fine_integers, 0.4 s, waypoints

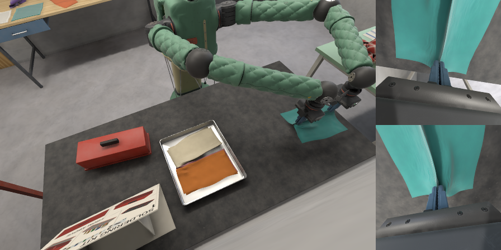R 888 218 42, -1 0 -100, 100 -4 -1, 3. L 894 409 41, 0 0 -100, -100 4 0, 2. Base. Camera 1146 -420 805, -52 14 -84, 38 92 -8
88815,21774,4150,-22636,-21745,128,253,89392,40904,4071,21795,-22592,16,201,0,0,0

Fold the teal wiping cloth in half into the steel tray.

88876,21781,5967,-22650,-21724,147,298,89370,40868,5889,21794,-22589,12,0,1,-4,-1
